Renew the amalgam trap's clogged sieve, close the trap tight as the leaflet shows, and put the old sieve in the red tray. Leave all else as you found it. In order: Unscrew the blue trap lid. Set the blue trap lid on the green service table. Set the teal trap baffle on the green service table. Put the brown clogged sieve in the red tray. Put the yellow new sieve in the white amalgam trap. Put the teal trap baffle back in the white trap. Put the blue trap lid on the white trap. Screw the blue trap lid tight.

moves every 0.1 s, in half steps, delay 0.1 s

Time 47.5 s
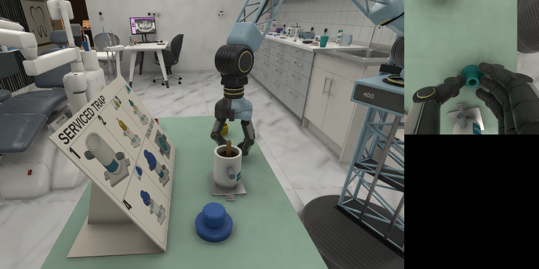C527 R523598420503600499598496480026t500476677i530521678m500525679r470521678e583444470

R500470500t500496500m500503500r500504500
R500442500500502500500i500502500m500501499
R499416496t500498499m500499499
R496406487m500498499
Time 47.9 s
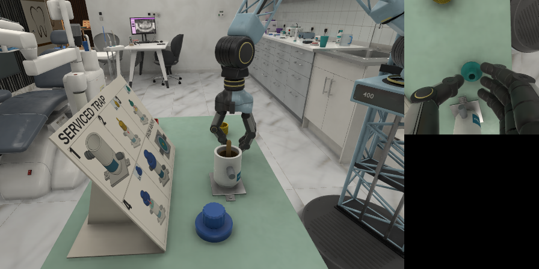C527 R523588420503600499598497479031t500473677i530525678m500527678r470525678e588439471

R492402472
R488408458
R485422439500500498500m500499500
R481438422
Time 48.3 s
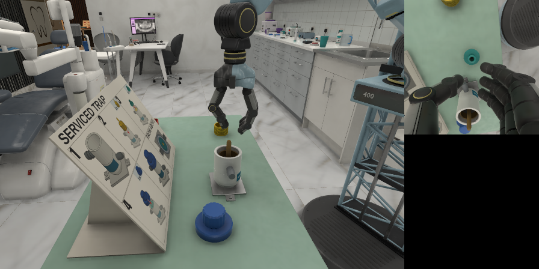C527 R521571414503600499598497479030t500472676i530525678m500526678r470525678e594433469

R480456408
R479472402498500498500
R477490399
R478508406500500498500
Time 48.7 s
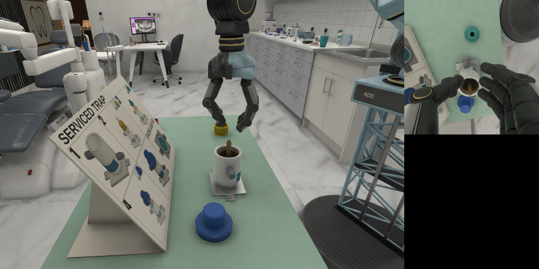C527 R517562395505600499598495479029t500472676i530525678m500525678r470525678e592434461

R486532435
R495554469
R499554496
R500538502
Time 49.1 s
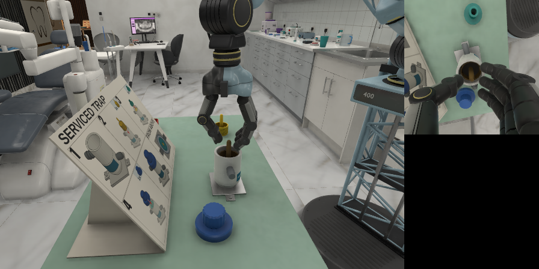C527 R515571384506600500598494479029t500472676i530525678m500525678r470525678e583442452

R502518500
hold
hold
hold
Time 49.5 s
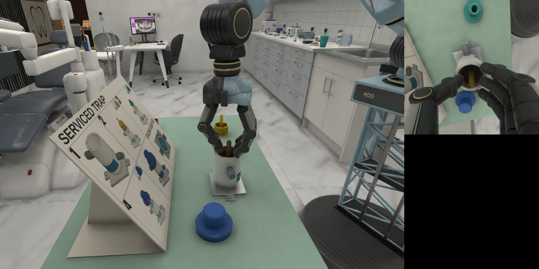C527 R515573384505600499598495479029t500472676i530525678m500525678r470525678e582443452

Rt500503500i500497500m500497500r500497500
R498500500500498500500t500507500i500493500m500494500r500493500
Rt500510500i500490500m500491500r500490500
R500500500t500505500i500495500m500496500r500495500
Rt500505500i500495500m500495500r500495500
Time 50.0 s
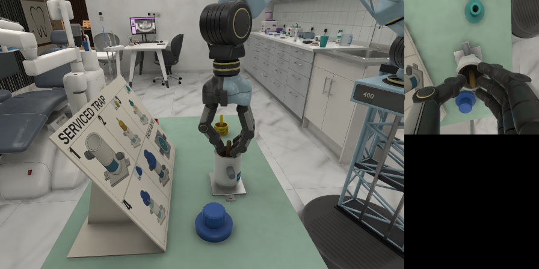C527 R514573384505600499598495480017t500479676i530518678m500519678r470518678e582443452

Rt500501500i500499500m500499500r500499500
Rt500504498i500498499m500498499r500497499
Rt500501500i500499500m500499500r500499500
hold
R500496500t500503500i500498500m500498500r500498500
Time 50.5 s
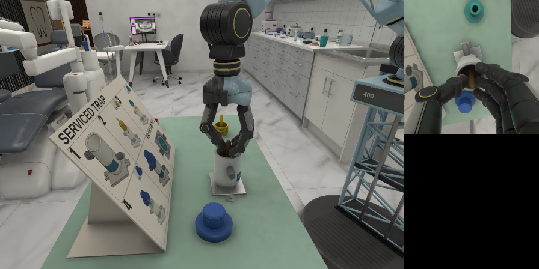C527 R515573384505600499598495480011t500482675i530515678m500517678r470515678e582443452

R500484500t500507498i500496499m500496499r500496499
R500464500500502500500t500509496i500495498m500495498r500495498
R500438500t500508497m500494498
R500416502t500505498
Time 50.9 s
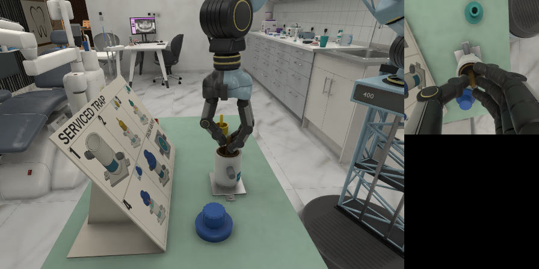C527 R515566384505600499598495479008t500485674i530510676m500517678r470510676e585440453

R493406507t500503499
R488412510
R491464509i500501500m500494498
R493518509i500501501r500501501
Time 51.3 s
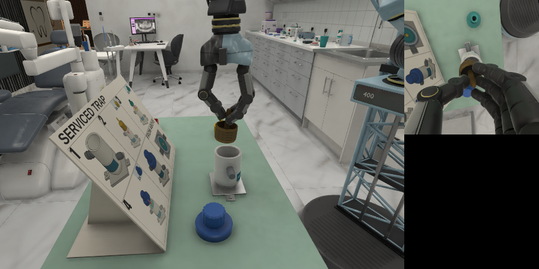C527 R513551385505600499598495479008t500485675i530510676m500517678r470510676e590435454

R495534505t500502500
R498516502
hold
R500500500m500496499
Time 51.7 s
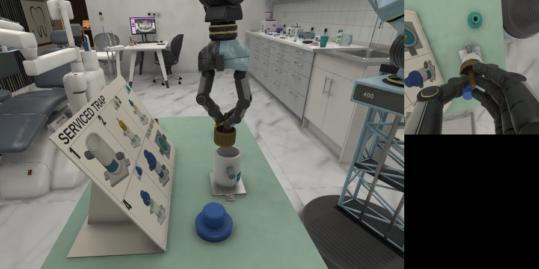C527 R513555386505600499598495479009t500484675i530511677m500516678r470511677e589436454

Rt500502499
Rt500501499i500501500m500497499r500501500
R497482504t500499500i500501501m500497499
R490456513500502500500r500501501
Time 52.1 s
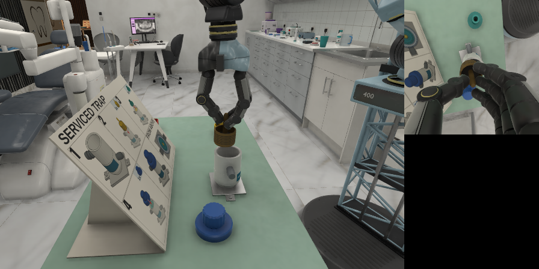C527 R513555386505600499598495479009t500484675i530511677m500517678r470511677e588437454

R473438528500504502500t500501500
R454436550500504502500m500497499
R437448567500504500500
R429462578500504500500
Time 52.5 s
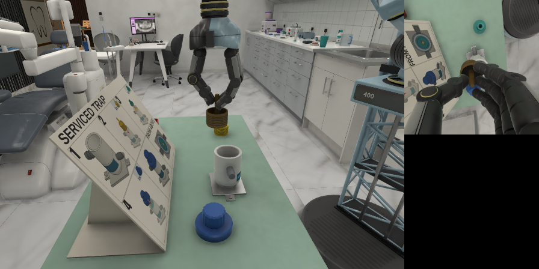C527 R506543393504600499597496477010t500483676i530512678m500516678r470512678e591434457

R427474580500504502500e478524535
R425482580500504502500t500501500
R423488581500504502500
R423494583500506502500i500501500m500498500
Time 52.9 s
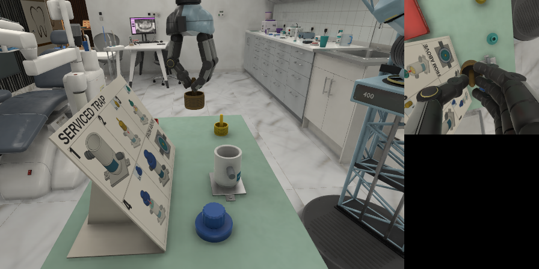C527 R491538409504600498596496474010t500483676i530512678m500516678r470512678e587439463

R425496584
R425500584502504502500
R425504582502504502500t500501500r500501500
R425510582502506502500
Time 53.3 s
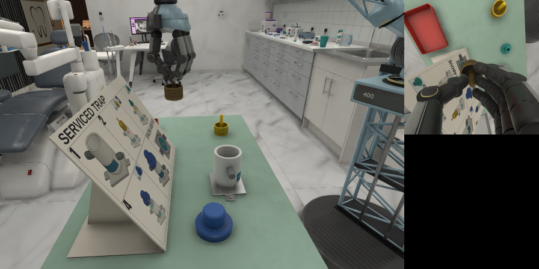C527 R475537427503600498596497471010t500483676i530513678m500516679r470512678e580447468

R425516582
R425524582502504502500
R427534578502504502500
R432546573501506504500
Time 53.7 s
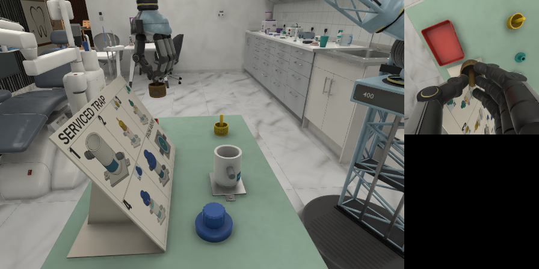C527 R460541443502600498595497468010t500483676i530513678m500516679r470513678e571459471

R437560567
R444572560499504504500
R454588548500504502500
R466598535502506502500
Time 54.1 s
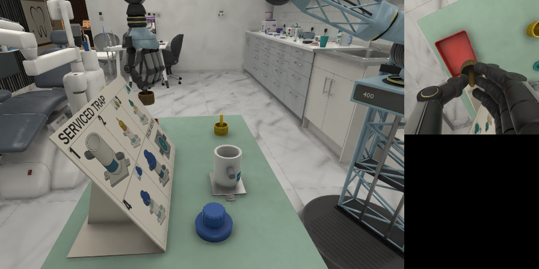C527 R447553457501600497594498465010t500483676i530513678m500516679r470513678e562476472

R479596519
R489580508501504504500
R498554502
R500524500
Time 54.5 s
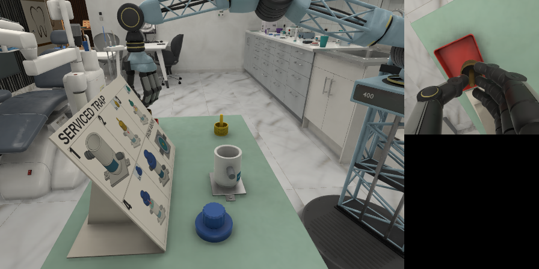C527 R443571461500600498592499462010t500483676i530513678m500516679r470513678e557488472

hold
hold
hold
R484514496
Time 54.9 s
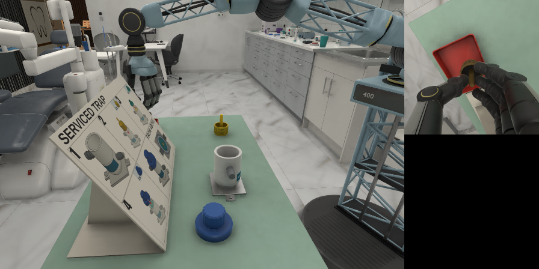C527 R443573461500600498592500462010t500483676i530513678m500516679r470513678e557488473

R469530493
R473552494
R488556498
R500542500
